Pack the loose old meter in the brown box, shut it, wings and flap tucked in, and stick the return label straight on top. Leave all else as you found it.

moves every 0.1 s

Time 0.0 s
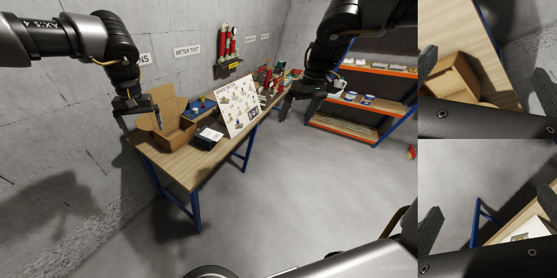C541 R582567362500600500403500477110e611491306 L442577356500600500403500477110e417501298 E487541

hold
R500498500 L500498500
R500494500e500494500 L500494500e500494500
R500488500e500487500 L500487499e500487500
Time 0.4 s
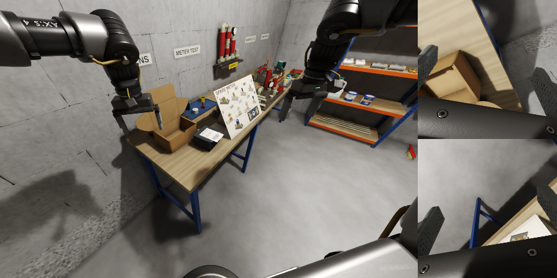C541 R582566362500600500403500477110e611492306 L442577356500600500403500477110e417501298 E487541

R500482499e500482500 L500482499e499482500
R500477499e499479499 L500477499e501479500
R500473500e498477499 L500474500e502477499
R500476500e499478499 L500476500e502478499
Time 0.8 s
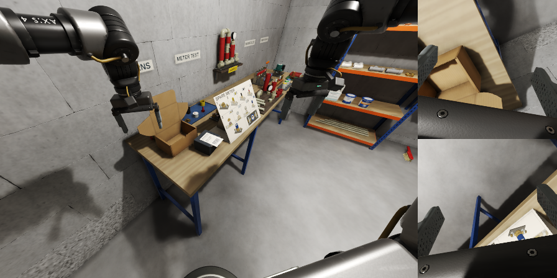C541 R582565362500600500403500477110e610491306 L442575356500600500403500477110e418501298 E487541

R500480499e500480500 L500480500e500480500
R500480500e500480500 L500480500e500480500
R500479500e500479500 L500479500e500479500
R500479500e500479500 L500479500e500479500
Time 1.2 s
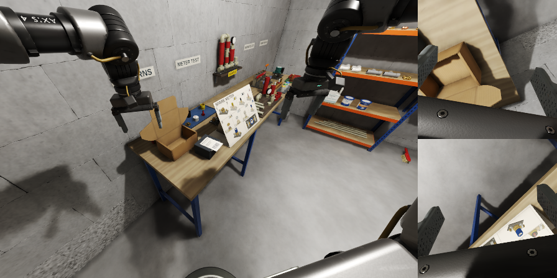C541 R582565362500600500403500477110e610491306 L442575356500600500403500477110e418501298 E487541

R500480499e501480500 L500481500e499480501
R500480500e501480501 L500481500e499480501
R499479500e500479500 L500478500e500478500
R499479500e500479500 L499479500e500479500
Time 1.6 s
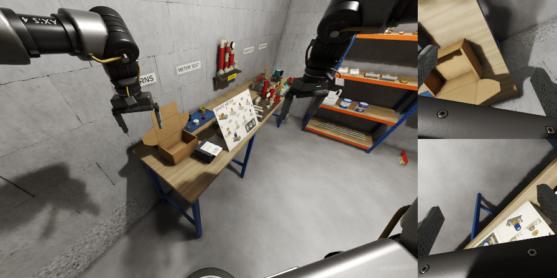C541 R582565362500600500403500477110e610491306 L443575356500600500403500477110e418501298 E487541

R500479500e500479500 L499479500e500479500
R500478499e500479500 L500479499e500479500
R500479499e500479500 L500479499e500479500
R500481500e500480500 L500480500e499480500
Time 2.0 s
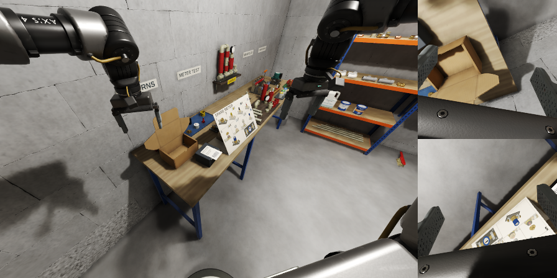C541 R582565362500600500403500477110e610491306 L442575356500600500403500477110e418501298 E487541

R500484500e501481501 L500483500e498482501
R500489500e502486502 L500489500e498486502
R500495500
hold
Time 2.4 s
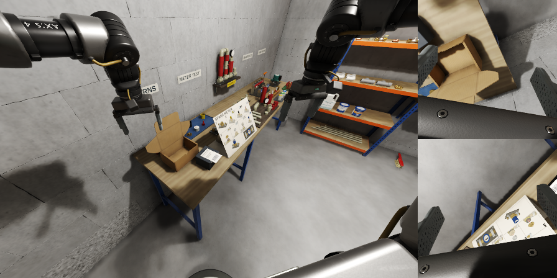C541 R582567362500600500403500477110e611491307 L442577356500600500403500477110e417501298 E487541

hold
hold
hold
hold
B502500494
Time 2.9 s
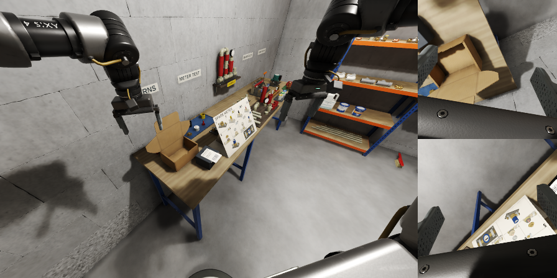C541 R582567362500600500403500477110e611491307 L442577356500600500403500477110e417501298 E487541

B505500483
B508500470
R503501501 L503500502 B511500459
B514499448
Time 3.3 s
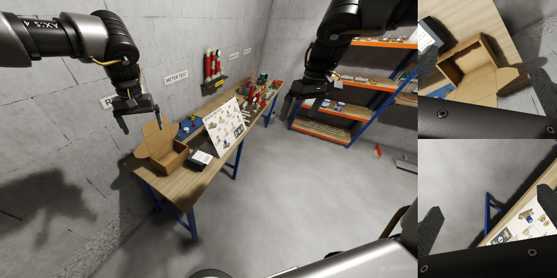C541 R582566362500600500403500477110e610491308 L443577356500600500403500477110e416501296 E487541

B517499439
B519499433
R501499499 B521499427
B521499425
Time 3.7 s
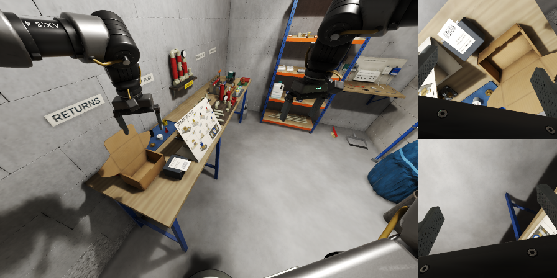C541 R583566362500600500403500477110e609491308 L443577356500600500403500477110e416501294 E487541

L501499500 B522498423
B521498426
B520499430
B518499438
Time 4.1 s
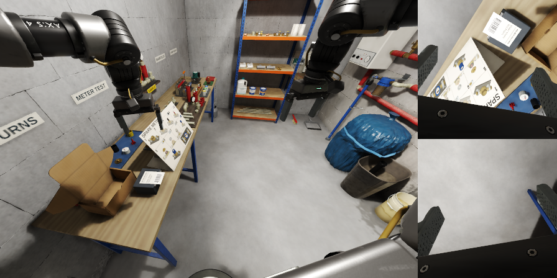C541 R583567362500600500403500477110e609491307 L443577356500600500403500477110e416501295 E487541

B516499444
B513499453
R498499499 L498500498 B510499464
B506500477
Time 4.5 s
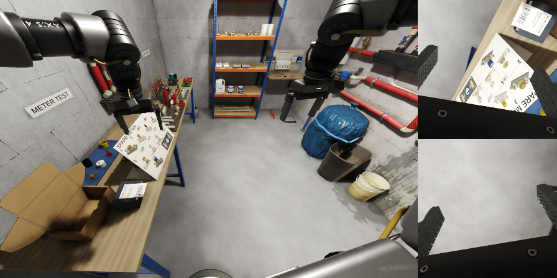C541 R582567362500600500403500477110e610491306 L443577356500600500403500477110e417501297 E487541

R498499500 B503500490
R497499499 L497499498
hold
hold
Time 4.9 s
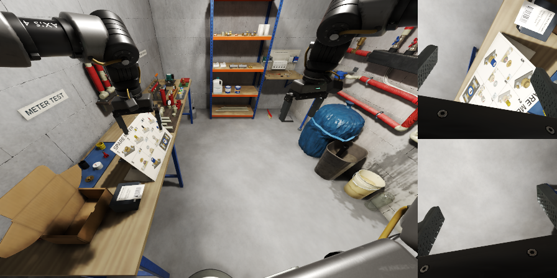C541 R582566362500600500403500477110e611491306 L442577356500600500403500477110e418501298 E487541

hold
hold
hold
hold
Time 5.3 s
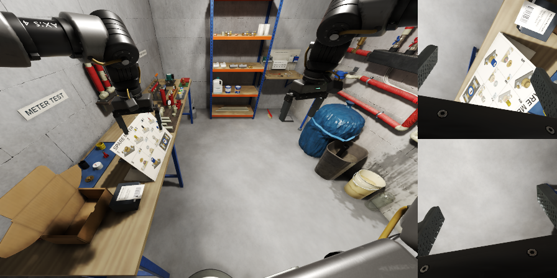C541 R582567362500600500403500477110e611491306 L442577356500600500403500477110e417501298 E487541

hold
E501500
E514499
E541497
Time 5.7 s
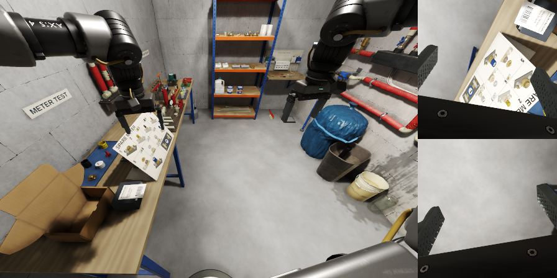C540 R586567359500600500402500480110e613491303 L446577358500600500402500480110e419501301 E489541

E572496
E591495
E589495
E567496
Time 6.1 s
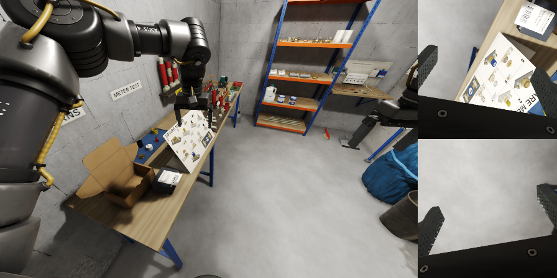C539 R626567322500600500401500516110e631491259 L494577369500600500401500516110e449501325 E509539

hold
hold
hold
hold
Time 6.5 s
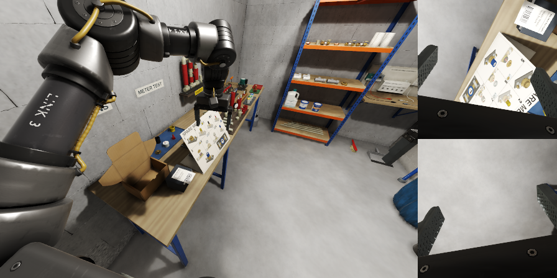C539 R633567310500600500403500525110e633491248 L506577369500600500403500525110e457501330 E514539

hold
hold
L496501498500502500472
L475509491499514501500
L451518483498528502500
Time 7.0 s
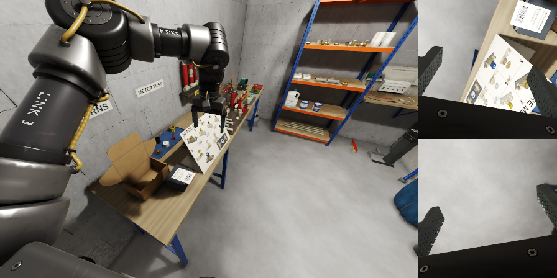C539 R633567310500600500403500525110e632491248 L499580367499600499408499538093e452501330 E514539

L439522479498534502500
L436523478498535503500e444497497
L438523478498535503500e449498494
L440522477497535503500e450501492
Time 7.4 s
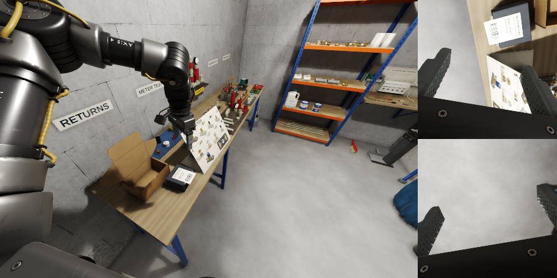C539 R633567310500600500403500525110e634491248 L473590357494600499440498580082e429500330 E514539

L443522478497534503500
L443522479498534504500
L443520482498534504500
L445518485498535503500
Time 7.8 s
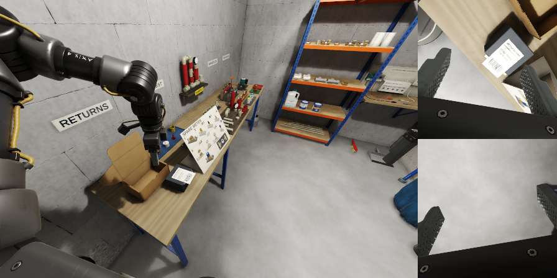C539 R633567310500600500403500525110e633491248 L448599349489599500487499599082e407503326 E514539

L452516489498536502500e457519490
L458514492499538501500e458520488
L462512496499540501500e462516484
L466510500500541500500e466515482
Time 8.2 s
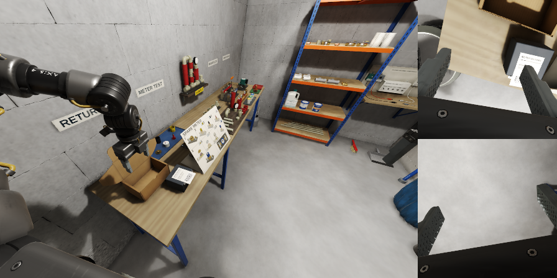C539 R633567310500600500403500525110e633491248 L430605346489599505543500590082e389511320 E514539

L469508502500542500500e466516481
L470507502500542500500e467517480
L469508502500542500500e468519478
L469508502500541500500e469523477
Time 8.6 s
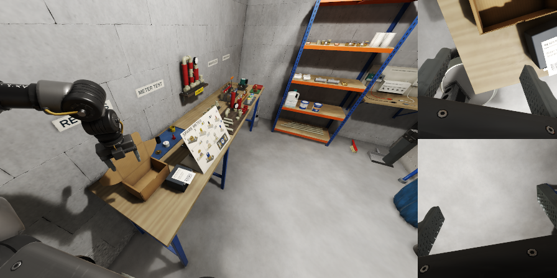C539 R633567310500600500403500525110e633492248 L417609347495599510588500548082e375519311 E514539

L470508502500541500500e469531477
L468509503500541500500
L465510506502538500500
L462510509504533500500
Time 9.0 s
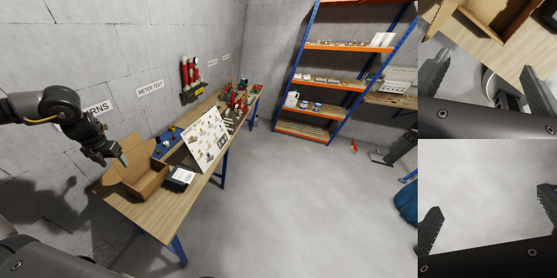C539 R633567310500600500403500525110e633491248 L403613349502599513600499493082e362532300 E514539

L458512513506526498500e476543471
L454513516509520497500e478546468
L451514518510516497500e482538469
L449513520511515497500
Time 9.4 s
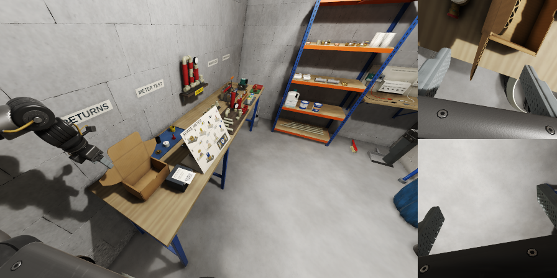C539 R633567310500600500403500525110e634491248 L383618356512597523593497464082e353549287 E514539

L449514521511515497500
L454515521510515497500
L464518522509513497500
L478523523508510498500
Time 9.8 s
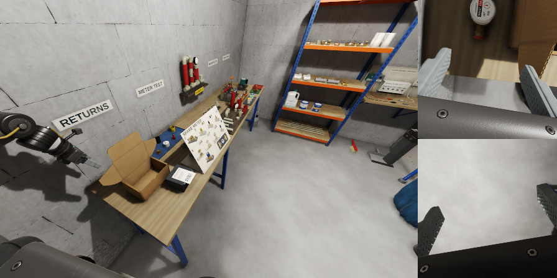C539 R633567310500600500403500525110e633491248 L365626365522592532584499446082e351555282 E514539

L493529525505506499500
Re500499500 L506533525e510496526
L515536524502500500500
L520542524
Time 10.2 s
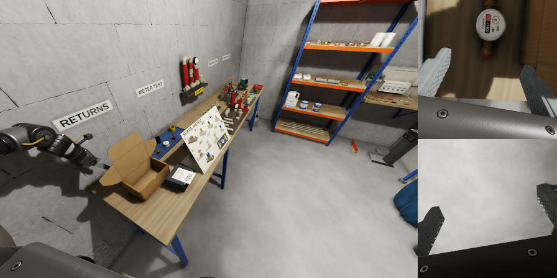C539 R633567310500600500403500525110e633491248 L367641374524591534582500443082e354553291 E514539

L518539521
L514533517
L512531513
L511528511
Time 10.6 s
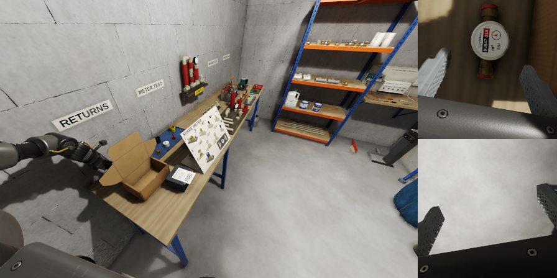C539 R633567310500600500403500525110e633491247 L372655381524591535582500443082e360557302 E514539

L507517507
L504506503
hold
hold
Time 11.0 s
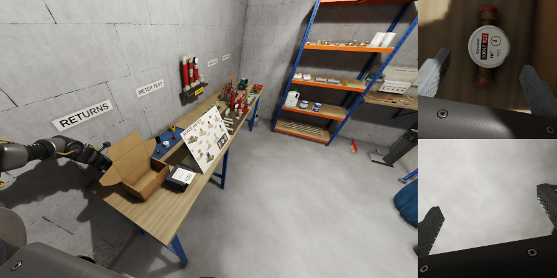C539 R633567310500600500403500525110e633491248 L373658382524591535582500443082e362559305 E514539

hold
hold
L503511505
L507522509
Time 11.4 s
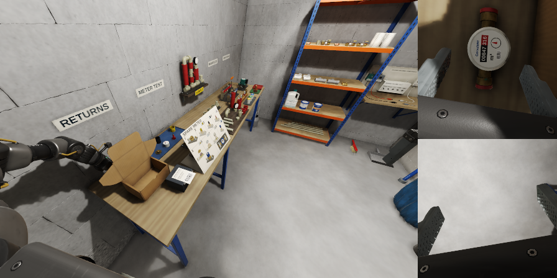C539 R633567310500600500403500525110e633491248 L374661384524591535582500443082e363560306 E514539

L508526510
L507523509
L505518507
L504514505500500500460
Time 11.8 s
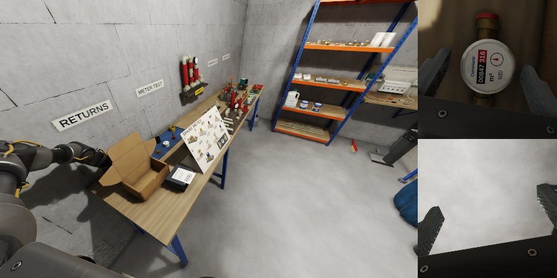C539 R633567310500600500403500525110e633491247 L377670387524591535582500443082e369566312 E514539

L502508503500500500460
L501503501500500500460
hold
hold
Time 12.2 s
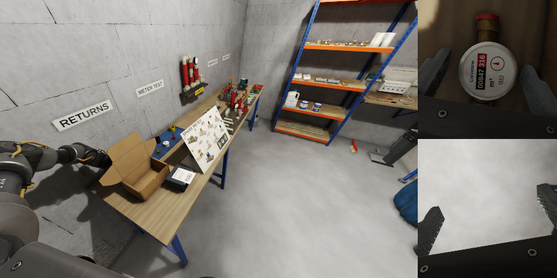C539 R633567310500600500403500525110e633491248 L377672388524591535582500443082e370568314 E514539

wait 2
L500500500500500500460
L500500500500500500460
L500500500500500500490
L499498500500500500490
